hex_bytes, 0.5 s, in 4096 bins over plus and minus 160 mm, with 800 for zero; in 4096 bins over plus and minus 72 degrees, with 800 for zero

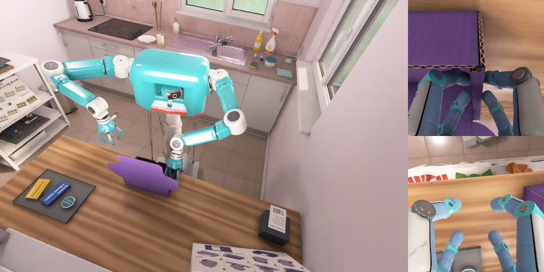R -421 836 735, 10 99 -5, 40 -9 -91, 52, tips 0 -33 123, 33 0 123, 0 33 123, -33 0 123. L -76 922 564, -10 91 -41, 84 29 46, 22, tips 0 19 119, 16 0 119, 0 -16 120, -20 0 120. Base. Camera 1840, 7 72 69, 100 -10 0

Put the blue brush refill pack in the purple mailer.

2F16087C98727B17FC7BE8007AD8018488008018008478017B88008018038046BC800800800A0480085981A86480081C8007A58187B1800818800800800
